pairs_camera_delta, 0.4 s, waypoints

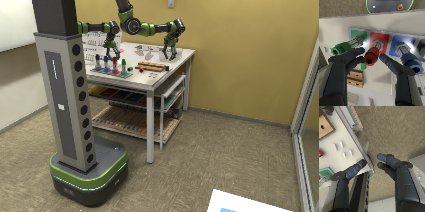R 70 -347 1805, -2 90 45, 75 31 -59, 24, tips 0 -21 145, 12 20 147, -12 20 147. L -347 -363 1935, 20 92 33, -85 0 52, 34, tips 0 26 145, 12 -25 147, -12 -25 147. Base. Camera 1437, 2 -89 -45

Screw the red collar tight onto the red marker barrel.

R: position x=+0 y=+0 z=+0 grip=-1 thumb thumb_x=+0 thumb_y=+0 thumb_z=+0 index index_x=+0 index_y=+0 index_z=-1 middle middle_x=+0 middle_y=+0 middle_z=+0 | L: position x=-1 y=+1 z=-2 rotation rx=+0.7 ry=-51.9 rz=-25.5 grip=+1 thumb thumb_x=+0 thumb_y=+0 thumb_z=+0 index index_x=+0 index_y=+0 index_z=+0 middle middle_x=+0 middle_y=+0 middle_z=+0 | base forward=+0 left=+0 turn_left=+0.0
